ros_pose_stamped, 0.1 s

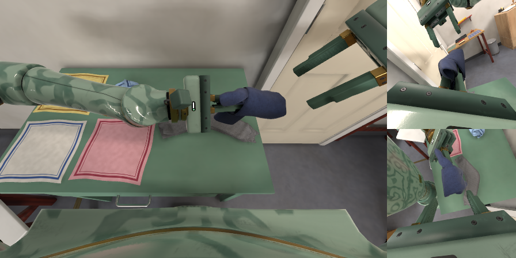R 354 -205 1117, 3 56 -83, 100 -5 0, 70. L 363 -103 1058, 12 -99 -5, -69 -4 -72, 6. Base. Head 0 60. Camera 155 0 1303, 50 0 -87, 0 -100 0
right_pose: {position: {x: 0.3536, y: -0.2046, z: 1.1167}, orientation: {x: -0.691, y: -0.660, z: -0.213, w: 0.204}}
right_gripper: {position: 0.0699}
left_pose: {position: {x: 0.3630, y: -0.1027, z: 1.0578}, orientation: {x: 0.309, y: -0.656, z: 0.653, w: 0.217}}
left_gripper: {position: 0.0056}
base: {forward: 0.0000, left: 0.0000, turn_left: 0.000}
head: {pan: 0.001, tilt: 1.047}

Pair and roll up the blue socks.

right_pose: {position: {x: 0.3537, y: -0.2046, z: 1.1166}, orientation: {x: -0.691, y: -0.660, z: -0.213, w: 0.204}}
left_pose: {position: {x: 0.3635, y: -0.1023, z: 1.0565}, orientation: {x: 0.264, y: -0.673, z: 0.668, w: 0.177}}
left_gripper: {position: 0.0000}
base: {forward: 0.0001, left: 0.0000, turn_left: 0.000}
